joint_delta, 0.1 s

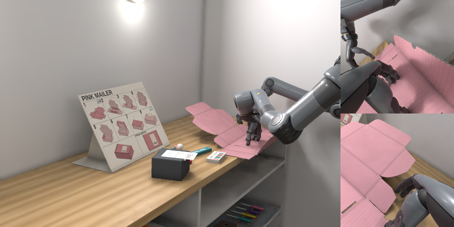R joints 18 27 -2 92 42 -76 1, 610 -287 884, -13 21 -97, 97 23 -8, 70, tips 17 4 124, 28 90 125, 6 90 125, -16 90 121. L joints 35 22 -46 96 62 -70 -37, 505 -57 869, 4 -1 -100, 3 100 -1, 70, tips 17 -4 123, 27 -90 125, 6 -90 124, -16 -90 121. Torso joints 703. Base. Camera -143 1748 1406, 50 -84 -22, -86 -52 2

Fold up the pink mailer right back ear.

R468496509542508490506500t500500500i500500500m500500500r500500500 L496499497490499507493500t502500500i500499499m500500501r500501500 B500500500
